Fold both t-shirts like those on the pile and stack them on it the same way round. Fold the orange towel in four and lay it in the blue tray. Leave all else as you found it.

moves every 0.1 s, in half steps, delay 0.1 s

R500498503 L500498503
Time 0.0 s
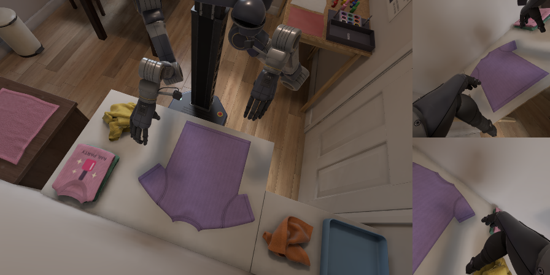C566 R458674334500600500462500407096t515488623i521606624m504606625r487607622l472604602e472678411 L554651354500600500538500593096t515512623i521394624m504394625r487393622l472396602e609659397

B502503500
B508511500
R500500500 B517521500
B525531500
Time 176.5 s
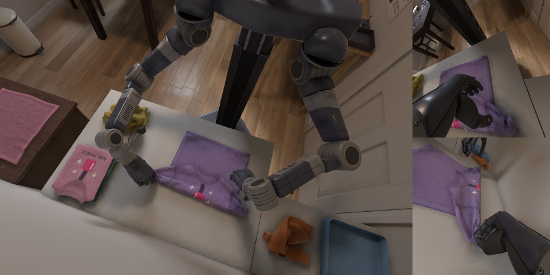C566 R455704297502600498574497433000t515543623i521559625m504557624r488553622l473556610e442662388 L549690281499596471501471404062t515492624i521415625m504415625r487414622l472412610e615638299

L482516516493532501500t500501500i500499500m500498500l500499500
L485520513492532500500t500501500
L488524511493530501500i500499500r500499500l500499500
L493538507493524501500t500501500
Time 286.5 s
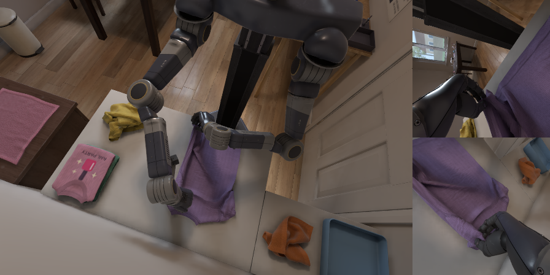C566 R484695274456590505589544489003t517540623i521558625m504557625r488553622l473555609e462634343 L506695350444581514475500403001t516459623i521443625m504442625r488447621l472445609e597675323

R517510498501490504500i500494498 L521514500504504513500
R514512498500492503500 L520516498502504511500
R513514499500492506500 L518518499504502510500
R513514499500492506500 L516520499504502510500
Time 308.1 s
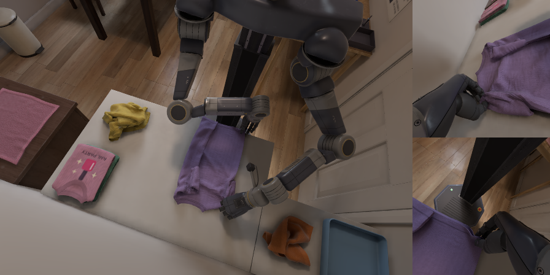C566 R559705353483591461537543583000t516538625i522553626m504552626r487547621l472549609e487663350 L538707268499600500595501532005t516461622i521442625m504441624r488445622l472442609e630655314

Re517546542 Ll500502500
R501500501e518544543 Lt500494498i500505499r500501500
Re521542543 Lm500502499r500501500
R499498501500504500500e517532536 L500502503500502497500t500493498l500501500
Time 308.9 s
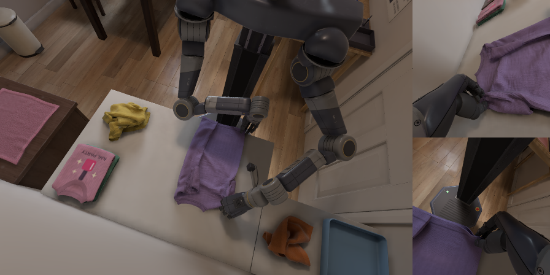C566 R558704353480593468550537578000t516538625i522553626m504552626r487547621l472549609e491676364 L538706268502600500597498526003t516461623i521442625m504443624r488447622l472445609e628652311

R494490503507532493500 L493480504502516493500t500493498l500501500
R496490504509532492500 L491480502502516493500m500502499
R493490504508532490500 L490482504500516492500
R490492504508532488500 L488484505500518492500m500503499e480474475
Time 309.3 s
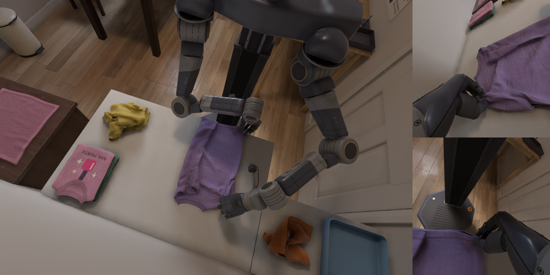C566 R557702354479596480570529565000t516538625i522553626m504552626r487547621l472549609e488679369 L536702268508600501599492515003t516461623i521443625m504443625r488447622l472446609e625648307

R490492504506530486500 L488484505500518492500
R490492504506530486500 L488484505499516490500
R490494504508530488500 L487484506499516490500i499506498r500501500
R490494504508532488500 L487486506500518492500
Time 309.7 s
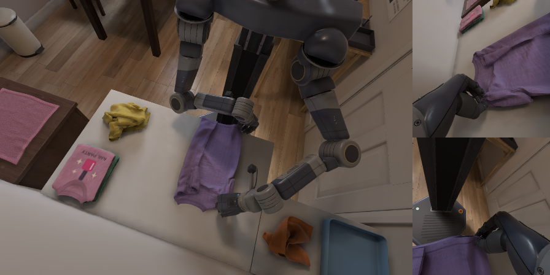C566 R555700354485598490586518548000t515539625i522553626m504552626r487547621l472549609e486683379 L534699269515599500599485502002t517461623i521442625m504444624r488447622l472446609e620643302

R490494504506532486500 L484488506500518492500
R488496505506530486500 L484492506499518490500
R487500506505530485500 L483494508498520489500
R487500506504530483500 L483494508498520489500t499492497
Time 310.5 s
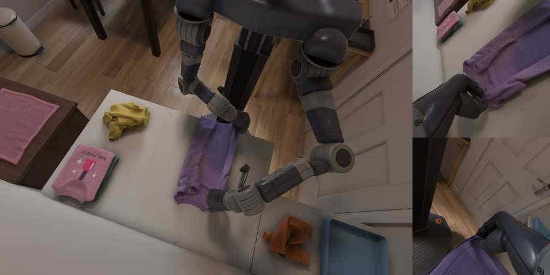C566 R551700356507600499600493504000t515539625i522553626m504552626r487547621l472549609e498689414 L527696271528596492592471475002t517460623i521443625m504444624r488448622l472446609e606637296

R487500506498530483500 L483498508498514491500
R485502508501530483500 L483498508498514491500
R485502508499530484500 L483500508495514491500e464484493
R488502508496530484500 L483504508495514491500e465484494
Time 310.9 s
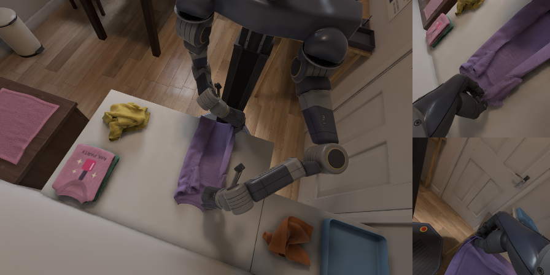C566 R549700357520598495596480482000t515539625i522553626m504553626r487547621l472549609e513683432 L524696272533593487587464466002t517460623i521443625m504444624r488448622l472446609e598634295

R488502508494530484500 L484504509495514491500
R488504508492528483500 L484506509496512493500
R488506511491528484500 L485508508496510493500
R488506511492530485500 L487510506496510493500
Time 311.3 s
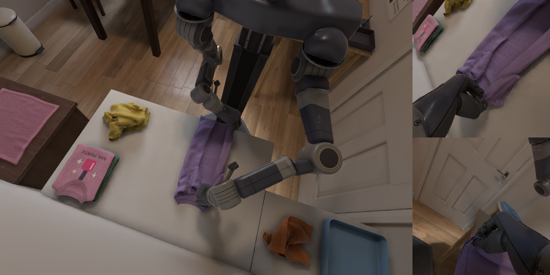C566 R546700358530594486587467463000t515539625i522553626m504553626r487547621l472549609e526672446 L520697273538590480581457459002t516460623i521443625m504445624r488448622l472446609e592633294

R490508509492530485500 L487510506496510493500
R488510508489530485500 L485510508495510494500
R487510509489530485500 L487510506496510496500
R490508509494526487500 L487508506497510494500
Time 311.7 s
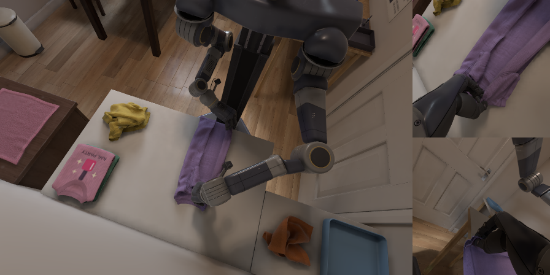C566 R544702359536589472572454447000t515539625i522553626m504553626r487547621l472549609e534658455 L517700274541588474575452454001t516460623i521443625m504445624r488448622l472446609e586632295

R495506507496514493500
R500502503499504499500
hold
hold
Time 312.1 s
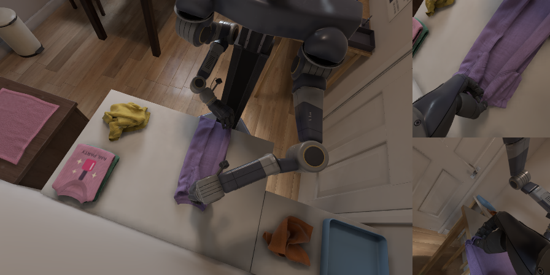C566 R543703360537587466564450442000t515539625i522553626m504553626r487547621l472549609e536655456 L516701274542587472572450452001t516460623i521443625m504445624r488448622l472446609e584632295

hold
hold
L495504507501500504500
L492508510504500507500t500495499i500505499m501500500r500498500l500499500
L494506508507500510500t499504501i500498500m500495501r500492500l500493500
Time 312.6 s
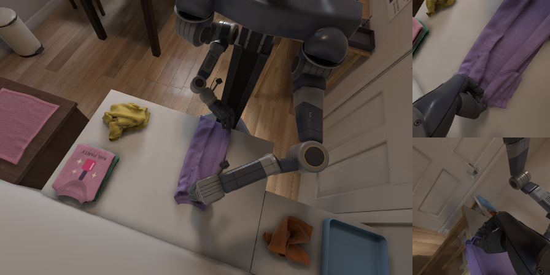C566 R543703360537587466564450442000t515539625i522553626m504553626r487547621l472549609e536655456 L515701275540588473573452452001t516460623i521443625m504444624r488448622l472446609e585634295

L497500506511500515500t499507501i500496500m500494501l499492500
L501492504512500519500t499516501i500487500m500487500r500484500l500486500
L506486503515500522500t499507500i500496500m500497500r500495500l500495500
L511478501519500526500t500510500i500491500m500492500r500490500l501491500
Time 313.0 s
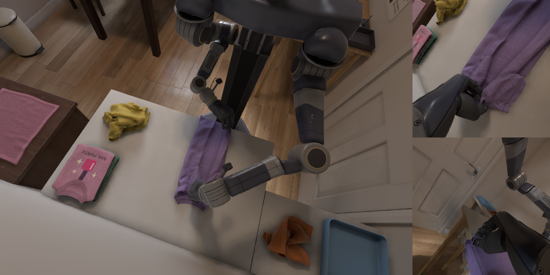C566 R543703359537587466564450442000t515539625i522553626m504553626r487547621l472549609e536655456 L515701276529594480578465449022t515471624i521435625m504434625r488435622l472434609e591637296

L517470498518498529500t500503500i500497500m500497500r500496500l500496500e552516504
L522468504516494526500t500507500i500493500m500492500r500492500l500492500
L526468511513488523500t500503500i500497500m500497500r500497500l500496500
L529476514513486520500t500505500i500495500m500495500r500495500l500495500
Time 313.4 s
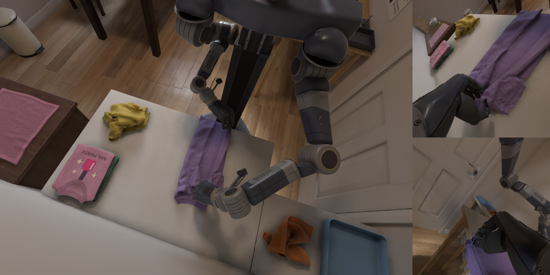C566 R543703359537587466564450442000t515539625i522553626m504553626r487547621l472549609e536655456 L518695277510599493585488448034t515478624i521429625m504428625r488428622l472426610e604641297

L532482514512486519500l500497500
L532490514512484519500t500504500i500496500m500496500r500496500l500496500
L532496511510484520500t500504500i500497500m500497500r500497500l500496500
L534504510509486522500
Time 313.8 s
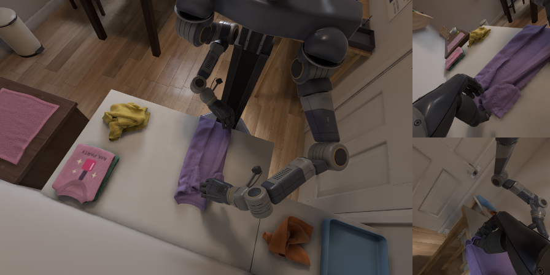C566 R543703359537587466564450442000t515539625i522553626m504553626r487547621l472549609e536655456 L524692280495600502591506458043t515482624i521424625m504424625r488423622l472421610e617649304

L535510509509486522500t500503500i500497500m500497500r500497500l500497500e549540545
L536518507510486523500i500498500e543542550
L534524507509488522500
L520516504505492512500
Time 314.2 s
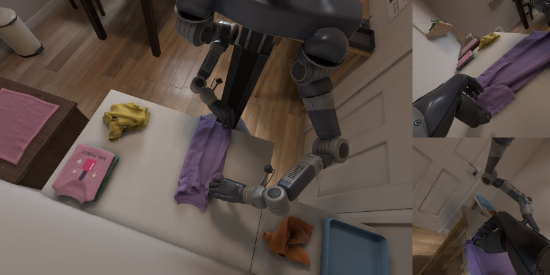C566 R543703360537587466564450442000t515539625i522553626m504553626r487547621l472549609e536655456 L531695282477597507592524469049t515485624i521421625m504421625r487420622l472418610e626659315

hold
L499500501
hold
L497500503500500500500t500499500r500502500l500502500
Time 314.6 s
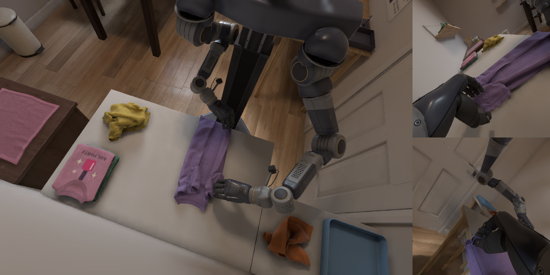C566 R543703359537587466564450442000t515539625i522553626m504553626r487547621l472549609e536655456 L533696282474596508592528472050t515485624i521421625m504420625r487420622l472418610e627660317

L486508505501500504500t500494500i500503500m500502500
L471518507501500507500t500497500m500503500r500503500
L464524508502500509500t500497500i500502500m500501500l500502500
L467524508502500509500t500501500m500501500
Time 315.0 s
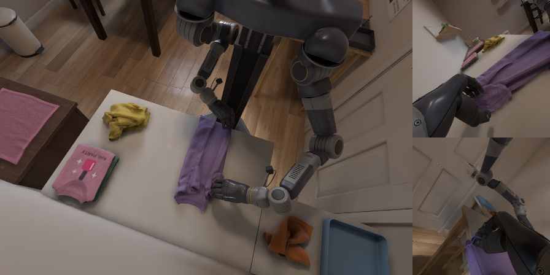C566 R543703359537587466564450442000t515539625i522553626m504553626r487547621l472549609e536655456 L528699282470595509591531472044t515482624i521423625m504423625r488423622l472420610e623663317

L477520507m500501500
L488516505
L496514504
L500512503
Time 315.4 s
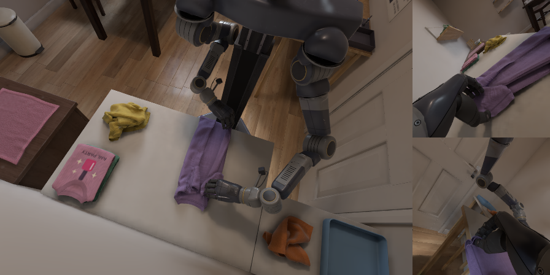C566 R543703359537587466564450442000t515539625i522553626m504553626r487547621l472549609e536655456 L524704283467594510590534472044t515483624i521424625m504424625r488423622l472421610e621665318

L509506498
L517502495
L519502494e511496501
L519500494
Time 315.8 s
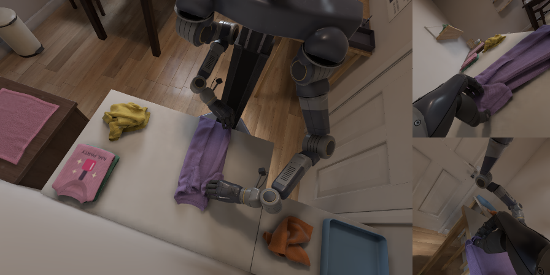C566 R543703360537587466564450442000t515539625i522553626m504553626r487547621l472549609e536655456 L526705283467594510590534472042t515480624i521424625m504424625r488423622l472421610e622665319

L520500492t500504501
L522500494
L520500495t500505501
L520500495
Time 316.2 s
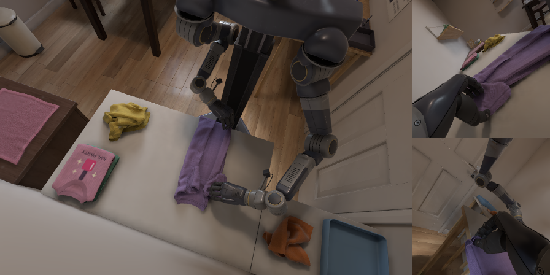C566 R543703359537587466564450442000t515539625i522553626m504553626r487547621l472549609e536655456 L530705281467594510590534472042t515480624i521424625m504424625r488423622l472421610e624665319

L520502492t500505500
L519502494t500505500
L511502498t500506500
hold
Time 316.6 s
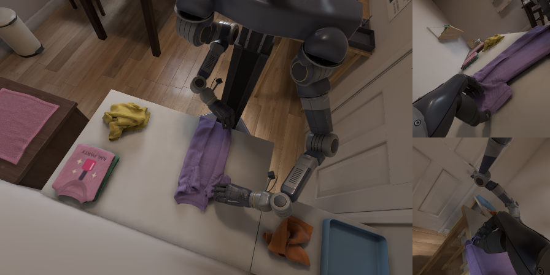C566 R543703360537587466564450442000t515539625i522553626m504553626r487547621l472549609e536655456 L534705279467594510590534472043t515481624i521424625m504424625r488423622l472421610e625665320

hold
hold
hold
L499504501496500487500t500502500r500503500l500503500
L497506503493500474500t501496500i500502500m500501500r500506500l500506500e503472473
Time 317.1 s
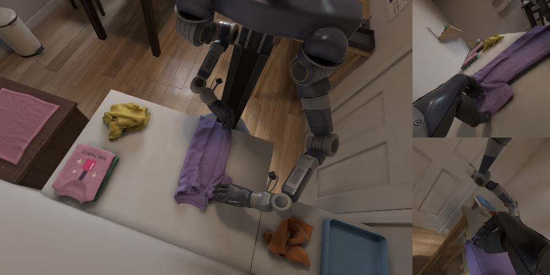C566 R543703360537587466564450442000t515539625i522553626m504553626r487547621l472549609e536655456 L535705279471595509591531472043t515482624i521424625m504424625r488424622l472422610e625664319

L494508503489500470500t500499500m500502500r500501500l500501500
L494508503490500471500t500497500i500502500r500503500l500503500
L496506504491500473500t500493499i500504499m500503499r500503500l500503500
L496506504493500477500t500490498i500506499m500503499
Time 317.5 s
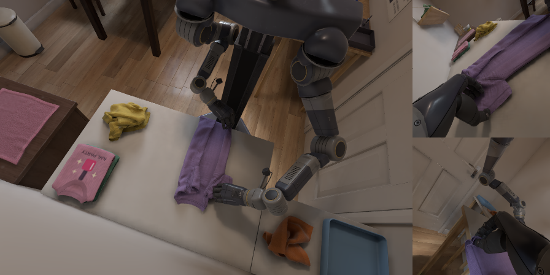C566 R543703359537587466564450442000t515539625i522553626m504553626r487547621l472549609e536655456 L535707279493600502595508471036t515477624i521427625m504426625r488429622l472427610e624657312

L497504503495500486500m500503500r500503500l500503500
L500504503t500497500i500502500
L500502503499500499500t500502501m500502500r500503500l500503500
Lr500503500
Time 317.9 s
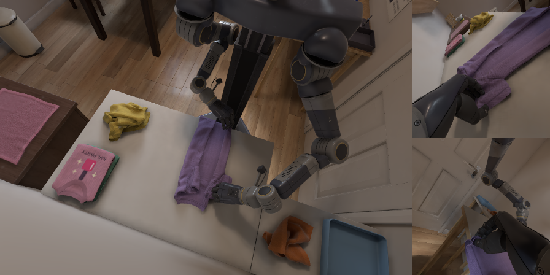C566 R543703360537587466564450442000t515539625i522553626m504553626r487547621l472549609e536655456 L534707279499600500596501471025t515470623i521431624m504429625r488432622l472430610e623655310

Lt500503501i500500501l500502500
Lt500503501
Lt500503501i500499501m500500501
Lt500503501r500499500l500499500
L500504503i500499500r500497500l500498500
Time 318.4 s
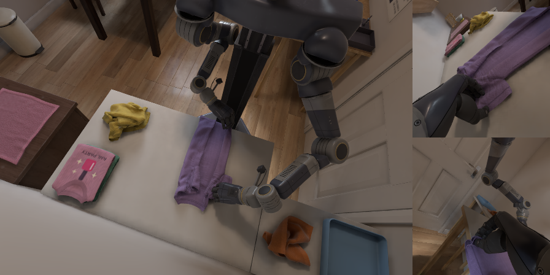C566 R543703360537587466564450442000t515539625i522553626m504553626r487547621l472549609e536655456 L534707279499600500596501471028t515473624i521431625m504430625r488434622l472432610e623655310

Lm500501500r500496500l500496500
Lt500500501i500501500m500503500r500499500l500499500
L500504503t500497500m500501500r500504500l500504500
Lt501492498i500504499m500501499
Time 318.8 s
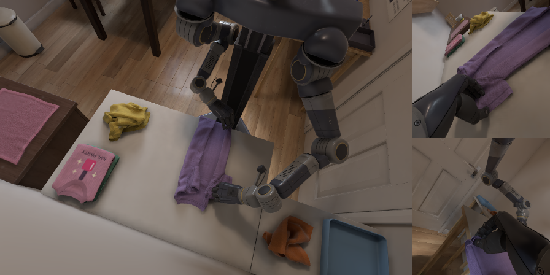C566 R543703360537587466564450442000t515539625i522553626m504553626r487547621l472549609e536655456 L534707279499600500596501471027t515474624i521432625m504431625r488431622l472429610e623655310

Lt501490497i500505499m500502499r500504500l500504499
Lt501492498
Lt500495499i500503500
L500502503t500497500r500501500l500501500
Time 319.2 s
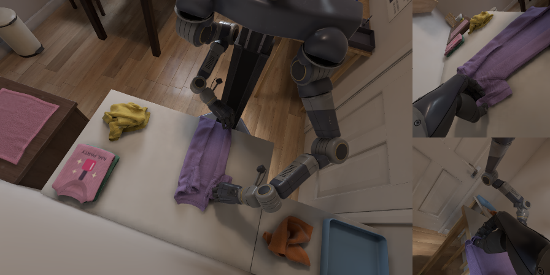C566 R543703359537587466564450442000t515539625i522553626m504553626r487547621l472549609e536655456 L534707279499600500596500471014t516464622i521436624m504433624r488436622l472434609e623655310

Lt500497500i500502500m500501501r500501500
L499502501i500503499m500502500r500502500l500502500
Lt500497499m500502500r500502500
L500502503i500503500m500502500r500502500l500502500
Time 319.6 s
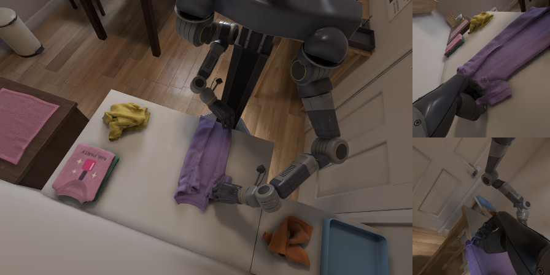C566 R543703359537587466564450442000t515539625i522553626m504553626r487547621l472549609e536655456 L534707280499600500596501471009t516461622i521438624m504435624r488438622l472436609e622655310

hold
Lm500501500r500501500
Lt500498500i500502500m500501500r500501500l500501500
L499502501m500501500r500501500
Lm500501500r500502500l500502500
Lt500498500i500502500m500502501
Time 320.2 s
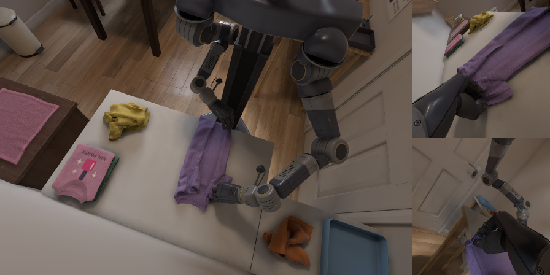C566 R543703360537587466564450442000t515539625i522553626m504553626r487547621l472549609e536655456 L533707280499600500596501471004t516459621i521441624m504438624r488440622l472438609e622655310

hold
Lt500497499i500502499m500502500r500501500l500501500
Li500503499r500502500l500502500
Lt500497499
Lm500501500
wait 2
L497490506497502494500
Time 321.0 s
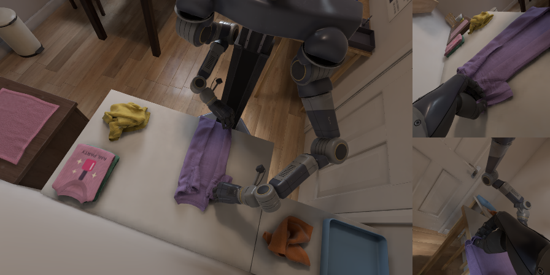C566 R543703359537587466564450442000t515539625i522553626m504553626r487547621l472549609e536655456 L533707280499600500596501471002t516458622i521442624m504440624r488443622l472441609e622655310

L493478507496504490500e491472478
L488470508498506489500
L487470509498506489500
L485470508495504488500
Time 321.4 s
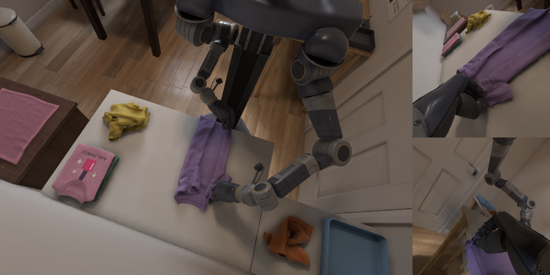C566 R543703359537587466564450442000t515539625i522553626m504553626r487547621l472549609e536655456 L532703281507600498594493467001t516458622i521442624m504441624r488443622l472441609e619649305

L484470506495506488500
L484472506496506490500
L483476505496506490500t500497499
L478478506495506488500
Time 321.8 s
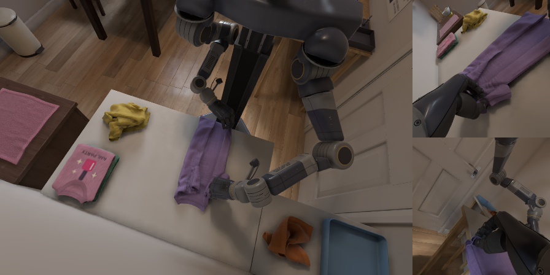C566 R543703359537587466564450442000t515539625i522553626m504553626r487547621l472549609e536655456 L529697282515599494592484464001t516458622i521442624m504441624r488443622l472441609e614643301

L474482507494508487500
L471488510494508487500
L470494511492510485500
L470496511492510485500e450470484
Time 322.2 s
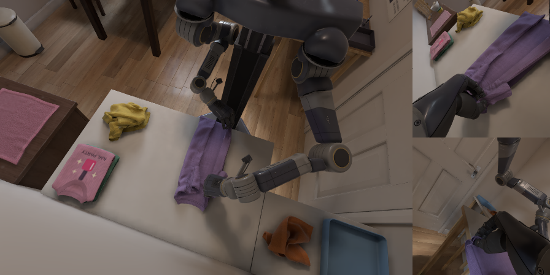C566 R543703359537587466564450442000t515539625i522553626m504553626r487547621l472549609e536655456 L524694283524596489588474460001t516458622i521442624m504441624r488443622l472441609e605638297

L470498511494510487500r500501500
L470500511492510488500
L470502511492510488500
L471506510492510488500
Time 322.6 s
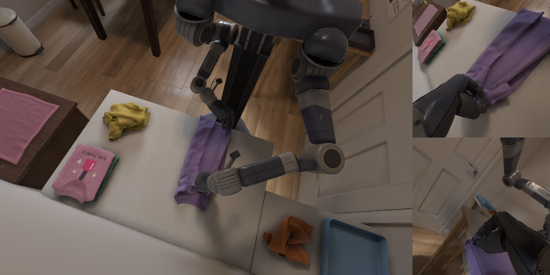C566 R543703359537587466564450442000t515539625i522553626m504553626r487547621l472549609e536655456 L517694284532593481581463455001t516458622i521442624m504441624r488444622l472441609e594634294

L474512510493510490500
L476518509495508491500
L478520509493506493500
L478520509493506493500
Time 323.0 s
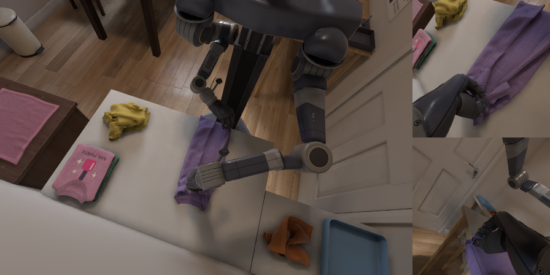C566 R543703360537587466564450442000t515539625i522553626m504553626r487547621l472549609e536655456 L512697286538589475575454452001t516458622i521442624m504441624r488444622l472441609e584633295

L480518508496506493500
L488512505497506497500
hold
L501498501500500500500
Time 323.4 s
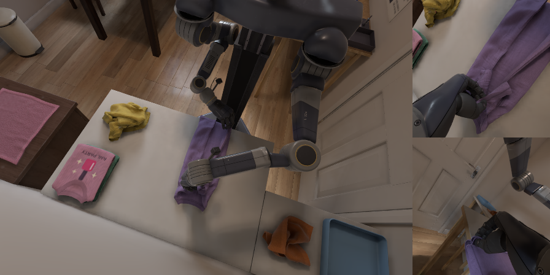C566 R543703360537587466564450442000t515539625i522553626m504553626r487547621l472549609e536655456 L508700286540587471571450450001t516458622i521442624m504441624r488444622l472441609e580634296

L501498501
hold
hold
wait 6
R494502503505496506500e500510492 L488498505
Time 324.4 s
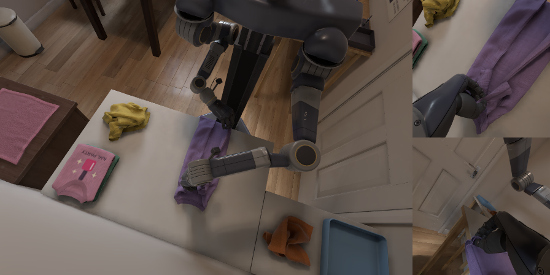C566 R543703360537587466564450442000t515539625i522553626m504553626r487547621l472549609e536655456 L508700286541587471571450450001t516458622i521442624m504441624r488444622l472441609e579634296

R487504504511492512500t502515495 L478500509
R487504504515490516500t501511496i499494498m500498498r500503501l499503500 L477502513503500503500t500501500i500501500r500498500l500499501
R490502507516488518500t501505498i499498499m500500499r500506501l499505500 L481504515504500507500t499508502i500496501m500497501r500493500l500494501
R491500505515488519500t500493499i499511500m500510499r500513501l500513500 L487502512508500512500t499514503i500492501m500493501r500489500l501492500
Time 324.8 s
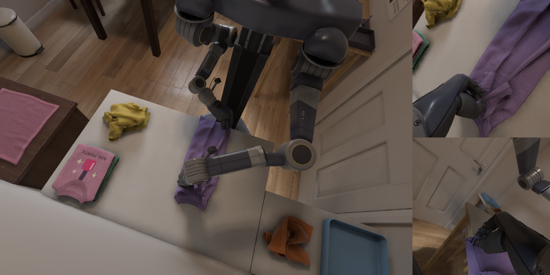C566 R540704360530592476572462442000t515539625i522553626m504553626r487549622l472550609e534660454 L504701288539588472571452449002t516459622i521442624m504441624r488443622l472441609e576635297

R491500502512490516500t500499499i499502499m500503500r500506500l501506500 L491500508512500516500t499511502i500494501m500495501r500493500e521512500
R493500501511490515500t500490500i500510499m500509500r500510500l501510500 L490500507515500522500t500512501i500492500m500492500r500491500l500492500e523516498
R493500501511490515500t500496500i500503499m500503500r500504499l500505500 L485500508516500523500t500504500i500497500m500497500r500497500l500496500
R491498502511490517500t500491500i500509500m500509500r500509499l500510500 L481500509517500525500t500507500i500494500m500494500r500494500l500493500
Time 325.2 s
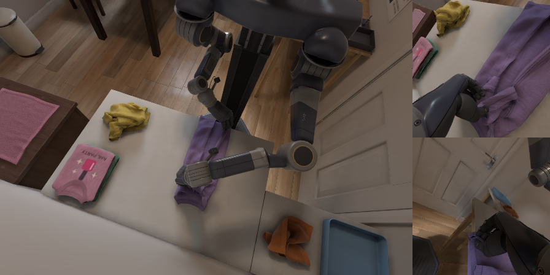C566 R538704361520597487581476446013t515533624i521561625m504561625r487561622l473562609e530667450 L501701290527594481577467446026t515473624i521433625m504432625r488432622l473431609e581638297

R491496502511492517500t500497500i500503500m500503500r500504500l500504500 L478500509517500525500t500503500i500497500m500497500r500498500l500497500
R491496502511492517500t500493500i500507500m500507500r500508500l500508500 L476498509517500525500t500505500i500495500m500496500r500496500l500495500
R491498502511490517500t500497500i500503500m500503500r500504500l500504500 L474496510517500522500
R490498501511490517500t500494500i500505500m500505500r500505500l500505500e477532466 L474498510515500519500l500498500
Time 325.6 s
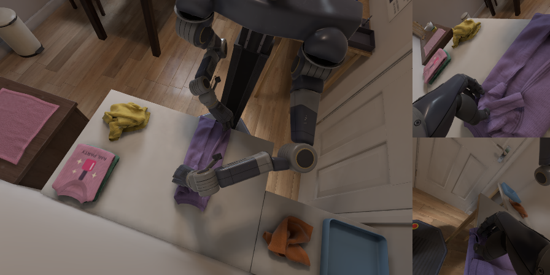C566 R535704362507600496586492450027t514526624i521568625m504568625r487569621l473571609e524673445 L495701292509599493581489443036t515478624i521428625m504428625r488427622l473425609e583645299

R489496502511492517500e476530465 L474498510511500515500
R489496502511492517500t501496500i500504500m500504500r500504500l500504500 L474496510508500512500
R489496502509490519500t501497500i500503500m500503500 L473494511505500509500
R486496502510488523500t500497500i500503500m500503500r500503500l500503500 L474490510
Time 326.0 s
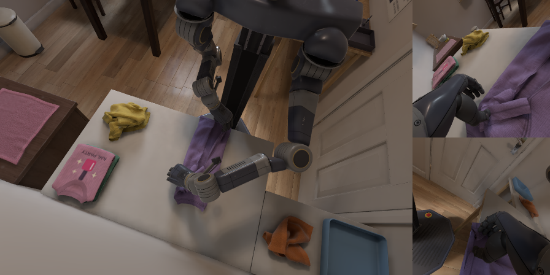C566 R532703362493600503589508456036t515521624i521573625m504573625r487573621l473575609e517680437 L489701294498600501582502442038t515480624i521426625m504427625r488426622l473424609e581647301

R481496503512486525500t500496500i500503500m500503500r500503500l500503500 L478482509t500501500i500499500m500499500r500499500l500499500
R476498506509488519500 L483466508497500497500e485474492
R477498507505490512500 L494452505496500496500t500502500i500498500m500497500r500498500l500498500e491466487
R480492508503492506500 L528456501495504494500m500498500r500498500e519476485
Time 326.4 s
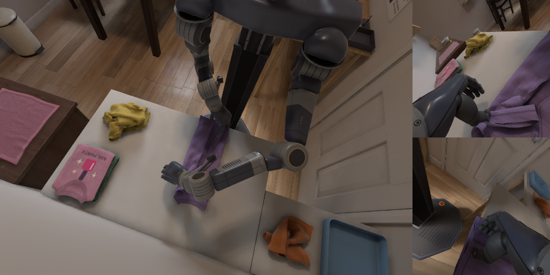C566 R527703363477597509590524465043t515517624i521576625m504576625r487576621l473578609e510685429 L484695296499600501582501442040t515481624i521426625m504426625r488425622l473423609e578643300

R487484504500492500500t500499500i500501500m500501500r500501500l500501500 L562468497495508494500t500503500i500498500m500497500r500497500l500497500e549488485
R508468488496498490500 L579476495496512496500e561496487
R527452470492504483500 L582478495496512496500t500503500i500497500m500497500r500497500l500497500e563496492
R526454454491498487500 L581480499495512494500e561494493
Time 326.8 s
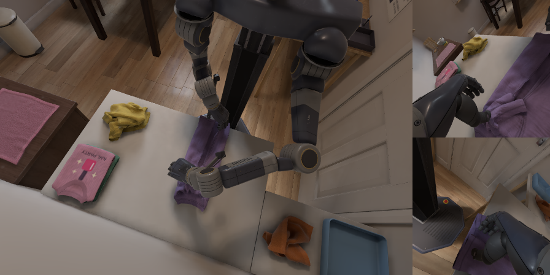C566 R527698361480598507592521468045t515517624i521577625m504577625r487577621l473579609e505688421 L497689295502600497578496437045t515483624i521423625m504423625r488422622l473420609e590641297

R514466447493486495500 L579480504495512494500t500503500i500497500m500497500r500497500l500497500e558494496
R492472464500476503500 L579482506496514493500e557494500
R474472486507472505500e411482408 L579480509496514493500t500504500i500497500m500497500r500497500l500497500e555492501
R458474498507470502500e406474429 L578482518493516493500i500497500m500497500r500497500e554492502
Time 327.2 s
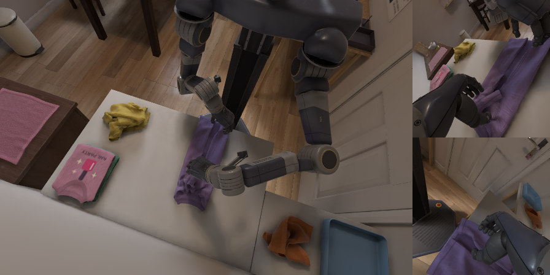C566 R528690352482598502596518479045t515517624i521577625m504577625r487577621l473579609e484688398 L515684295506600493571491430051t515486624i521420625m504420625r487419622l473417609e603639297

R446478498506470500500e403468453 L575484526493518493500t500503500i500496500m500497500r500497500l500497500e551492505
R447488489502470496500e420468478 L563490537493522493500t500503500i500496500m500497500r500496500l500497500e539492505
R455498484499470493500t500497500i500503500m500503500r500503500l500503500e439474493 L550496546493526493500t500504500m500497500l500497500
R469502501497468497500e452478498 L540498550493528493500t500504500i500497500m500497500r500497500l500498500
